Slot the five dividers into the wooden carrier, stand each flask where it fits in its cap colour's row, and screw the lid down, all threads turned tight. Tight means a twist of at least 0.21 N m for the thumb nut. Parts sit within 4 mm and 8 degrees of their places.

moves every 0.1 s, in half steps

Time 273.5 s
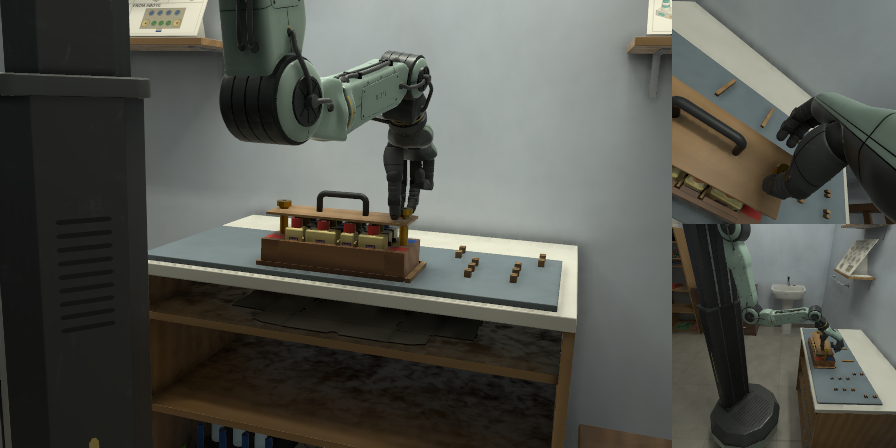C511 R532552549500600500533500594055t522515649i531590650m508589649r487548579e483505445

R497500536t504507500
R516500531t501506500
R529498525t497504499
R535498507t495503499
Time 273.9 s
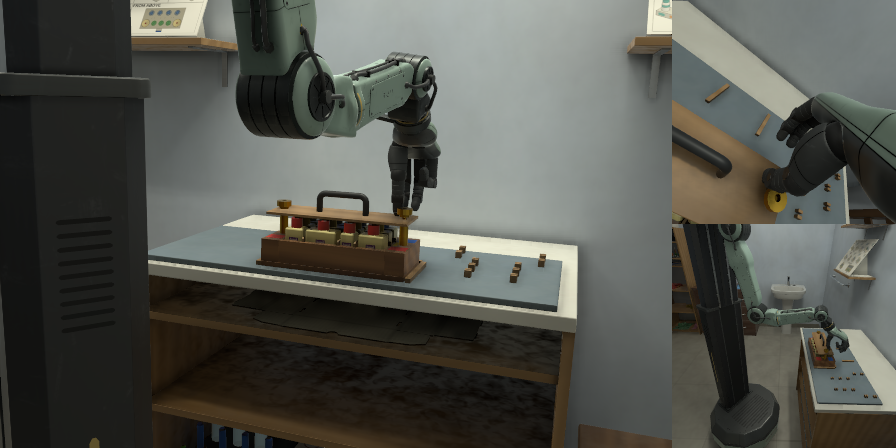C511 R536552556500600500533500594048t524523649i531590650m508589649r487548579e486504451

R538500488t494501499
R527502470t494499500
R510502458
R491502459t496495501
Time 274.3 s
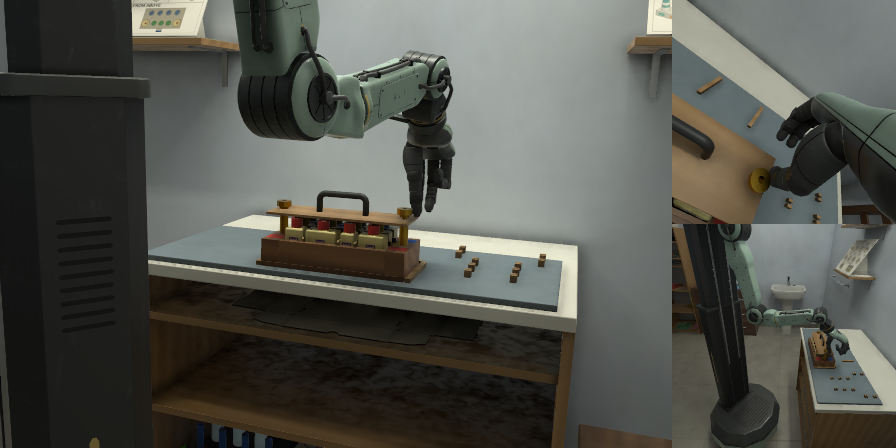C511 R541552550500600500533500594042t517528647i531590650m508589649r487548579e487504449

R477502469t499492501
R471502483t502492501
R464504497t505493501
R463502510t508496501
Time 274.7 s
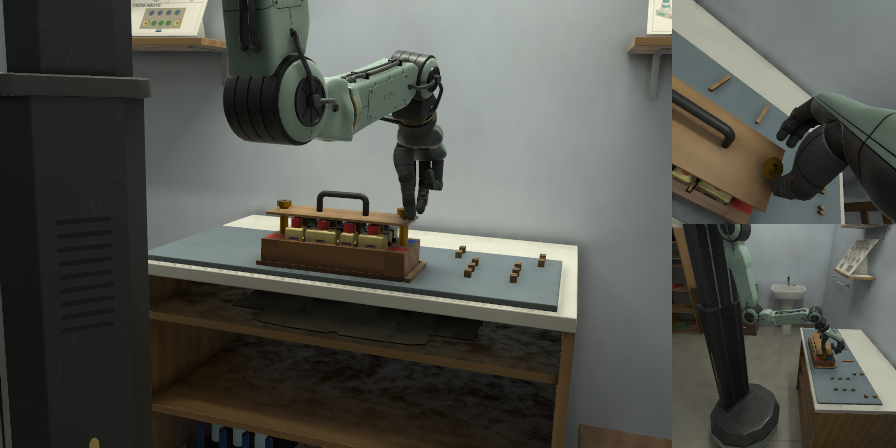C511 R535552546500600500533500594055t511516648i531590650m508589649r487548579e483505445

R468500521t511501501
R480500532t511507501
R493500537t508510500
R514500536t504512500
